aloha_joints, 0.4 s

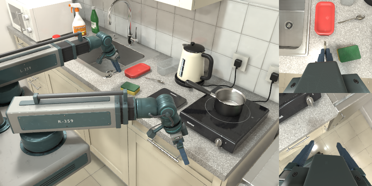R joints 38 3 4 0 -70 0, 436 -475 85, 27 -22 -94, -62 -79 0, 80. L joints -1 51 58 -3 -66 10, 655 167 90, 40 5 -92, 13 -99 1, 6. Torso joints 729. Camera -142 -827 813, 57 59 -57, 72 -69 1
[-0.026, 0.051, 0.058, -0.061, -1.159, 0.166, 0.08, 0.669, 0.003, 0.004, 0.000, -1.213, -0.005, 1.00, 0.729]

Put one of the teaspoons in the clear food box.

[-0.024, 0.052, 0.059, -0.059, -1.167, 0.164, 0.00, 0.668, 0.004, 0.005, 0.000, -1.220, -0.004, 1.00, 0.735]
